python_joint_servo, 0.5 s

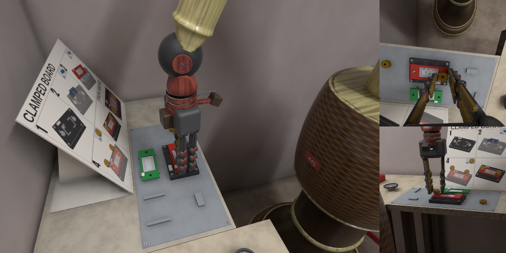R joints 6 32 19 105 0 24 -17, 557 -51 53, 0 0 -100, -21 98 0, 33. Torso joints 265. Camera 627 354 492, -16 -76 -63, -98 21 0
arm.servo_j([0.097, 0.561, 0.330, 1.835, -0.003, 0.411, -0.301])
arm.gripper.move(0.033)
torso.move(0.265)

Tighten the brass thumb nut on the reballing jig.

arm.servo_j([0.096, 0.552, 0.349, 1.827, -0.004, 0.406, -1.414])
